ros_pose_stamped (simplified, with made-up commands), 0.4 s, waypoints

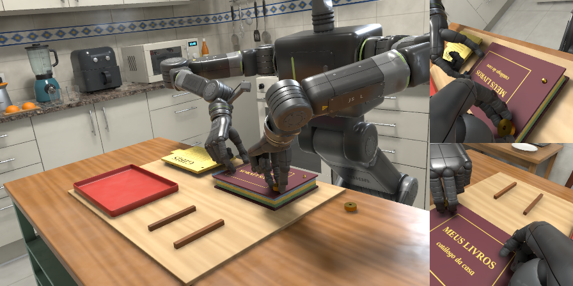R 430 -4 56, -13 46 -88, 96 27 0, 34, tips 16 13 124, 15 80 125, 6 44 74, -10 40 67, -22 39 60. L 479 169 59, 0 1 -100, 41 91 1, 17, tips 14 -31 124, 24 -63 125, 6 -62 125, -10 -40 58, -21 -40 53. Base. Camera 1057 673 395, -61 -74 -29, -75 66 -12
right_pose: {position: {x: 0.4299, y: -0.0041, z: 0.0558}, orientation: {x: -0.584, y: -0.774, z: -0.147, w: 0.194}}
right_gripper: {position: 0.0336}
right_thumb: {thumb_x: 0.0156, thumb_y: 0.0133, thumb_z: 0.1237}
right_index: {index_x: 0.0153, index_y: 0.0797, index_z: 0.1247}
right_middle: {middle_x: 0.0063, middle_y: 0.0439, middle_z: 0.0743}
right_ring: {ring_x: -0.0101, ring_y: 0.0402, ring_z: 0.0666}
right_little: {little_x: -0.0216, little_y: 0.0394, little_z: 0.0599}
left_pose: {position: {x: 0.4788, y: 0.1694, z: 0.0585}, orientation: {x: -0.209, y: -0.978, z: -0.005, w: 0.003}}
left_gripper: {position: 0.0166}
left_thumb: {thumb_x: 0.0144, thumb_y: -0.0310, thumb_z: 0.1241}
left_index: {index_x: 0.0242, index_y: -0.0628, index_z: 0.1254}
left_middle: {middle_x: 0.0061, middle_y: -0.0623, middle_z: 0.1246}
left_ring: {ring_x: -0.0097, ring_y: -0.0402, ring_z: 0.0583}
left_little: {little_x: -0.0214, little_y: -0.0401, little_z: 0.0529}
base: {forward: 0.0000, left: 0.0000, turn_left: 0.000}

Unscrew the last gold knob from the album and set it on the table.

right_pose: {position: {x: 0.4291, y: -0.0039, z: 0.0516}, orientation: {x: -0.584, y: -0.774, z: -0.147, w: 0.193}}
right_gripper: {position: 0.0341}
right_thumb: {thumb_x: 0.0117, thumb_y: 0.0127, thumb_z: 0.1236}
right_index: {index_x: 0.0153, index_y: 0.0797, index_z: 0.1258}
right_middle: {middle_x: 0.0063, middle_y: 0.0438, middle_z: 0.0747}
right_ring: {ring_x: -0.0101, ring_y: 0.0402, ring_z: 0.0667}
right_little: {little_x: -0.0213, little_y: 0.0395, little_z: 0.0601}
left_pose: {position: {x: 0.4784, y: 0.1695, z: 0.0588}, orientation: {x: 0.180, y: -0.984, z: -0.006, w: 0.002}}
left_gripper: {position: 0.0016}
left_thumb: {thumb_x: 0.0172, thumb_y: -0.0446, thumb_z: 0.1202}
left_index: {index_x: 0.0230, index_y: -0.0546, index_z: 0.1233}
left_middle: {middle_x: 0.0058, middle_y: -0.0565, middle_z: 0.1226}
left_ring: {ring_x: -0.0097, ring_y: -0.0410, ring_z: 0.0568}
left_little: {little_x: -0.0215, little_y: -0.0416, little_z: 0.0513}
